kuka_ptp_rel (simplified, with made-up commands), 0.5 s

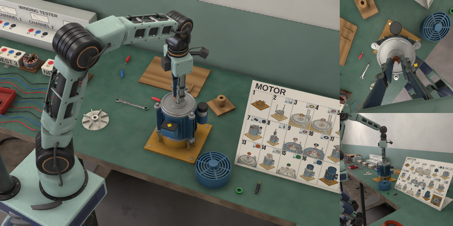R joints 48 14 30 101 -8 67 22, 443 -168 223, 0 0 -100, -60 -80 0, 22. Torso joints 296. Camera -557 -752 1358, 58 36 -73, 51 -86 -2

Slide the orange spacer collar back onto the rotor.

PTP_REL {A1 -0.35, A2 0.88, A3 -0.34, A4 1.33, A5 -0.51, A6 -2.08, A7 -0.07}
GRIP(12.1)
